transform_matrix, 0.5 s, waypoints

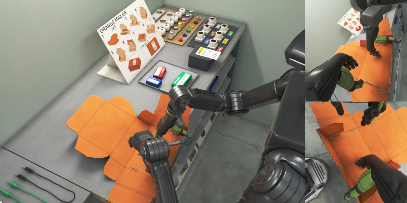R 416 -56 857, -38 -20 -90, 79 43 -43, 94, tips 16 -15 122, 21 93 127, 4 96 125, -12 94 122, -27 95 107. L 458 98 934, 13 -11 -99, -72 68 -17, 46, tips 15 -16 124, 21 -78 125, 4 -78 125, -12 -78 122, -28 -80 109. Base. Camera 119 696 1797, 34 -66 -67, -89 -46 0
right matrix: -0.477 0.793 -0.379 0.416 0.879 0.434 -0.200 -0.056 0.006 -0.428 -0.904 0.857; gripper: 0.094; thumb: 0.016 -0.015 0.122; index: 0.021 0.093 0.127; middle: 0.004 0.096 0.125; ring: -0.012 0.094 0.122; little: -0.027 0.095 0.107
left matrix: -0.685 -0.717 0.133 0.458 -0.729 0.676 -0.107 0.098 -0.013 -0.170 -0.985 0.934; gripper: 0.046; thumb: 0.015 -0.016 0.124; index: 0.021 -0.078 0.125; middle: 0.004 -0.078 0.125; ring: -0.012 -0.078 0.122; little: -0.028 -0.080 0.109
base: 0.000 0.000 0.000

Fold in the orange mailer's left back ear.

right matrix: -0.477 0.782 -0.401 0.413 0.879 0.426 -0.215 -0.057 0.003 -0.455 -0.891 0.848; gripper: 0.095; thumb: 0.016 -0.010 0.123; index: 0.021 0.099 0.125; middle: 0.004 0.098 0.125
left matrix: -0.788 -0.560 0.255 0.490 -0.612 0.758 -0.225 0.123 -0.068 -0.334 -0.940 0.942; gripper: 0.051; thumb: 0.015 -0.014 0.124; index: 0.021 -0.080 0.125; middle: 0.004 -0.080 0.125; ring: -0.012 -0.081 0.122; little: -0.028 -0.082 0.109
